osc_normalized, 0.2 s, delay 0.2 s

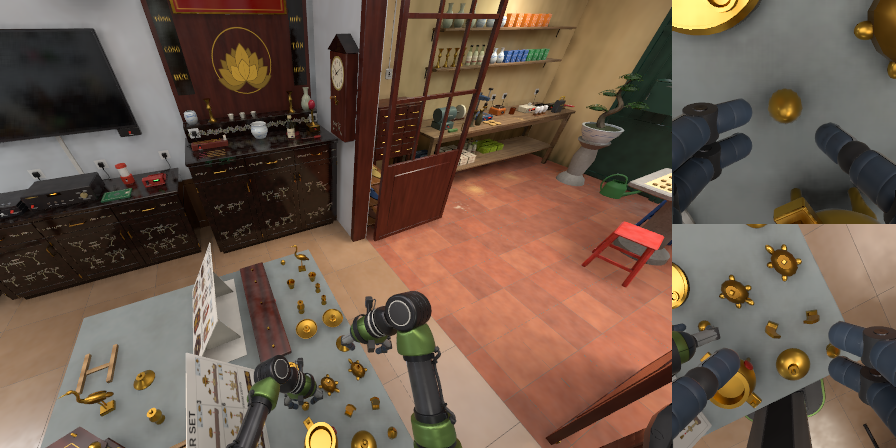R 463 -128 1146, 17 -2 -99, -9 -100 0, 53, tips 0 -36 145, 12 35 146, -12 34 146. L 446 58 861, 0 0 -100, -5 -100 0, 38, tips 0 28 146, 12 -27 146, -12 -27 147. Base. Head -6 38. Camera 119 -10 1841, 78 -9 -61, -11 -99 0

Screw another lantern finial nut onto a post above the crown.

[0.000, 0.000, 0.000, 0.000, 0.000, 0.000, 0.15, 0.000, 0.000, 0.000, 0.000, 0.000, 0.000, 0.000, 0.000, 0.000, -0.003, -0.003, -0.080, -0.012, 0.006, -0.001, 0.40, 0.000, 0.000, 0.000, 0.000, 0.000, 0.000, 0.000, 0.000, 0.000, 0.000, 0.000, 0.000, 0.000, 0.000]
